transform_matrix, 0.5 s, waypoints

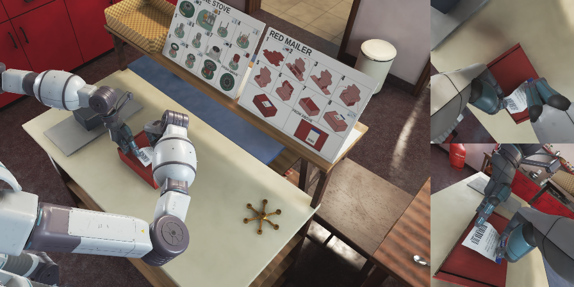R 654 -17 103, 0 2 -100, 11 99 2, 7, tips 21 38 153, 24 78 155, 9 54 93. L 570 14 106, -3 -85 -53, 5 -53 85, 0, tips 21 -49 153, 26 -64 155, 9 -56 78. Base. Camera 85 -883 1302, 47 45 -76, 69 -73 0
right matrix: -0.994 0.106 0.004 0.654 0.106 0.994 0.021 -0.017 -0.001 0.021 -1.000 0.103; gripper: 0.007; thumb: 0.021 0.038 0.153; index: 0.024 0.078 0.155; middle: 0.009 0.054 0.093
left matrix: 0.998 0.055 -0.030 0.570 0.004 -0.530 -0.848 0.014 -0.062 0.847 -0.529 0.106; gripper: 0.000; thumb: 0.021 -0.049 0.153; index: 0.026 -0.064 0.155; middle: 0.009 -0.056 0.078
base: 0.000 0.000 0.000

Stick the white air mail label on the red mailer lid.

right matrix: -0.994 0.106 0.005 0.653 0.106 0.994 0.021 -0.016 -0.003 0.022 -1.000 0.092
left matrix: 0.991 0.118 -0.068 0.570 0.004 -0.527 -0.850 0.015 -0.136 0.842 -0.523 0.107; thumb: 0.024 -0.060 0.149; index: 0.027 -0.052 0.151
